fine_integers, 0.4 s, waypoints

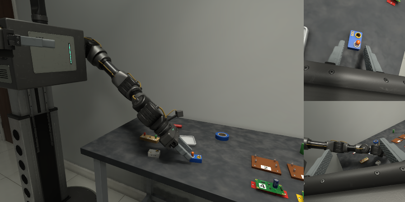R 400 -207 1240, 40 91 -7, 91 -41 -5, 110. L 758 70 850, 70 21 -68, 29 -96 0, 44. Camera 920 -537 1206, -45 86 -24, 88 47 1
39952,-20739,123959,-15863,-9770,-14325,11000,75822,7031,84981,-27467,-4059,-11923,4421

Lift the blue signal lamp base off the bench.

39908,-20762,123976,-15854,-9775,-14328,11000,76829,7335,83917,-27495,-4078,-12004,4421
